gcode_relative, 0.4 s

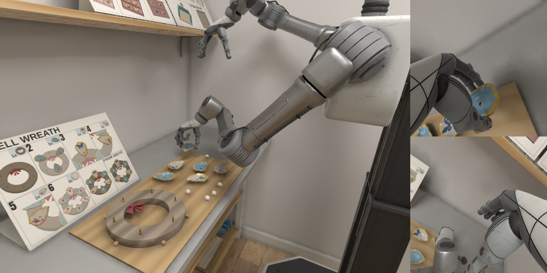R 563 14 1311, 0 0 -100, 100 0 0, 104, tips 9 -10 133, 25 112 135, 7 113 135, -11 113 131. L 679 18 896, 1 0 -100, -97 -25 -1, 55, tips 13 -14 134, 26 -86 136, 7 -84 135, -11 -43 66. Base. Camera 101 905 1336, 45 -82 -35, -87 -49 3

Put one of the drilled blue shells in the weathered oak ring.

T1 G91 G1 X-0.1 Y0.4 Z0.0
T2 G91 G1 X-16.8 Y86.5 Z15.8 A0.0 B-0.1 C4.1 S40.6
T2 M100 (thumb) 0.0 -1.0 0.1
T2 M100 (ring) 0.0 -1.1 -3.8
